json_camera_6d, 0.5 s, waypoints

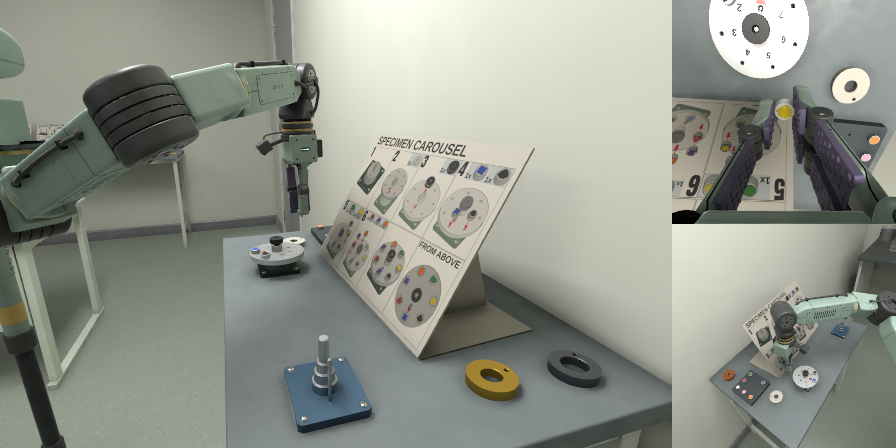R -74 -40 802, 2 96 28, -40 -25 88, 16. Base. Camera 308, -1 -96 -28
{"arm": {"position": [-0.074, -0.040, 0.802], "rotation": [-0.917, 0.132, -0.376, -0.398, -0.251, 0.882], "gripper": 0.016}, "base": [0.000, 0.000, 0.000]}

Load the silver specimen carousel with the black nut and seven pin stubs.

{"arm": {"position": [-0.100, 0.019, 0.728], "rotation": [-0.914, 0.126, -0.386, -0.405, -0.254, 0.878], "gripper": 0.010}, "base": [0.000, 0.000, 0.000]}
